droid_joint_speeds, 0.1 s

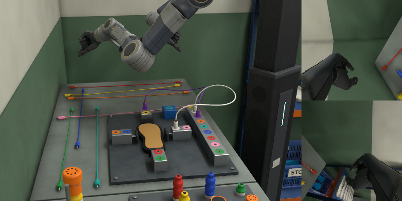R joints -23 90 -125 62 82 -112 102, 432 -25 180, -29 -60 -74, 84 -53 10, 11, tips 15 29 124, 16 65 126, 7 43 74, -10 40 66, -21 39 60. L joints 59 45 -74 83 6 -42 -16, 643 384 180, 44 63 -64, -86 49 -10, 11, tips 15 -28 124, 15 -65 126, 7 -44 74, -10 -40 66, -21 -39 59. Torso joints 680. Base. Camera -806 1117 593, 73 -57 -38, -62 -78 0

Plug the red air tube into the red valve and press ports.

[0.00, 0.00, 0.00, 0.00, 0.00, 0.00, 0.00, 0.89, 0.000, 0.000, 0.000, 0.000, 0.000, 0.000, 0.000, 0.000, 0.000, 0.000, 0.000, 0.000, 0.000, 0.000, 0.000, 0.00, 0.00, 0.00, 0.00, 0.00, 0.00, 0.00, 0.88, 0.000, 0.000, 0.000, 0.000, 0.000, 0.000, 0.000, 0.000, 0.000, 0.000, 0.000, 0.000, 0.000, 0.000, 0.000, 0.000, 0.000, 0.000, 0.00]
